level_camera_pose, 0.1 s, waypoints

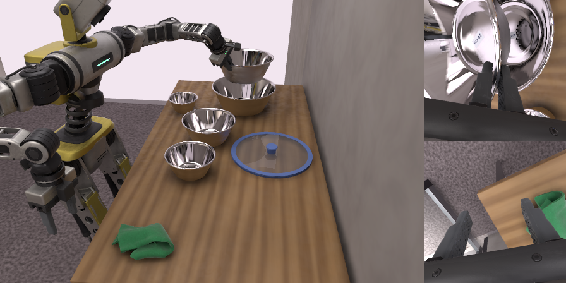R -366 610 645, 0 100 0, 33 0 94, 64. L 74 522 1471, 38 79 48, -49 62 -61, 9. Base. Camera 767, 0 52 85, 100 0 0
R409652411500600500533500594064 L518631618538579548451562439009 B500500500

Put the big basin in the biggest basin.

L518630619538578550452563439000
